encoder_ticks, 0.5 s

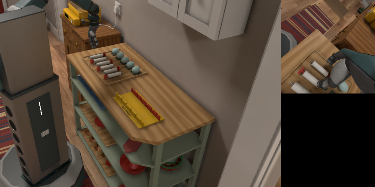R joints 87 55 73 51 -68, 62 -581 100, -57 18 -80, 76 -27 -60, 65, tips 15 7 125, 21 87 126, 4 87 125. Torso joints 633. Base. Camera -1258 574 976, 50 -64 -59, -76 -65 6
3041,2675,2879,2625,1270,65,15,7,125,21,87,126,4,87,125,633,0,0,2048

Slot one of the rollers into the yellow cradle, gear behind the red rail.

3036,2702,2870,2617,1247,66,15,7,125,21,88,126,4,87,125,633,0,0,2048
